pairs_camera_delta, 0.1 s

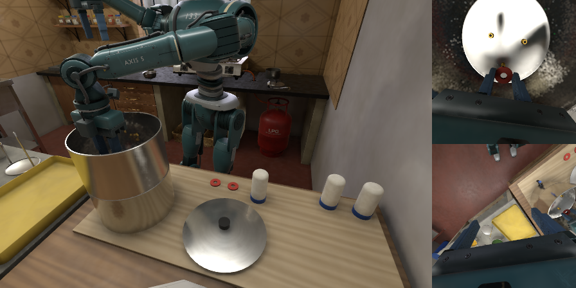R -395 -359 709, 2 85 53, 74 34 -57, 110. L -268 28 548, 3 84 54, 94 17 -31, 35. Base. Camera 542, -2 -85 -53

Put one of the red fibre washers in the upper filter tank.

R: position x=+0 y=+0 z=+0 | L: position x=-1 y=+7 z=+3 rotation rx=-0.3 ry=+0.1 rz=+0.3 grip=-4 | base forward=+0 left=+0 turn_left=+0.0
